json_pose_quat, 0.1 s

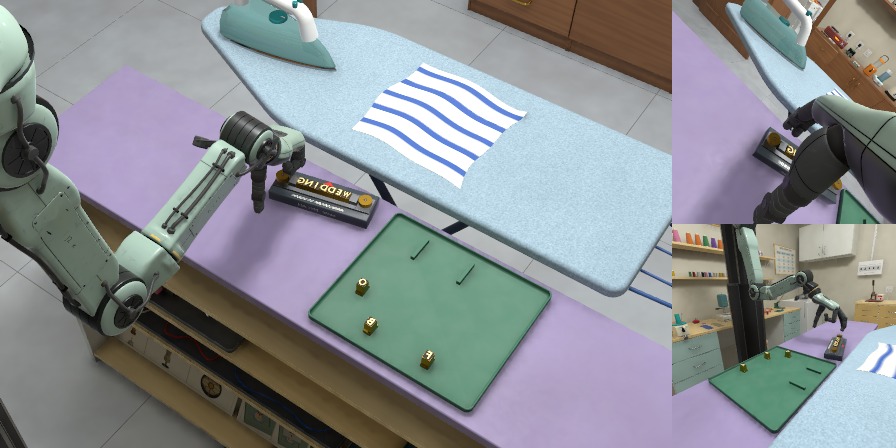R 536 256 90, 0 0 -100, 79 62 0, 115, tips 19 -13 147, 30 125 149, 8 124 150, -13 48 80. Camera 43 -875 1408, 31 57 -76, 87 -49 -1
{"arm": {"position": [0.536, 0.256, 0.090], "rotation": [0.001, -0.438, -0.899, 0.001], "gripper": 0.115, "thumb": [0.019, -0.013, 0.147], "index": [0.030, 0.125, 0.149], "middle": [0.008, 0.124, 0.150], "ring": [-0.013, 0.048, 0.080]}}

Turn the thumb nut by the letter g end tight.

{"arm": {"thumb": [0.019, -0.010, 0.148], "index": [0.031, 0.123, 0.149], "ring": [-0.013, 0.049, 0.079]}}
